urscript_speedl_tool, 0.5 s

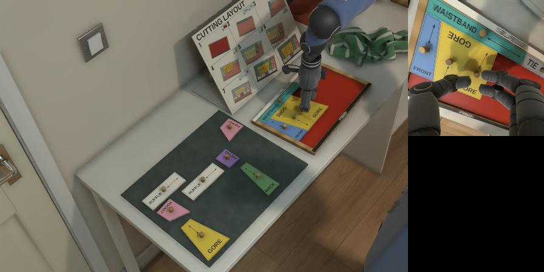R 222 1275 1217, -1 100 4, 27 -4 96, 16, tips 0 -21 158, 15 19 161, -15 17 159. Camera 1313, -7 76 65, 100 9 0

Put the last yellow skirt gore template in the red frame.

speedl(in_tool([0.079, -0.200, -0.031, 0.01, 0.01, -0.21]), a=5)
rq_move(225)
set_thumb([0.000, 0.000, 0.000])
set_index([0.000, 0.000, 0.000])
set_middle([0.000, 0.003, 0.001])
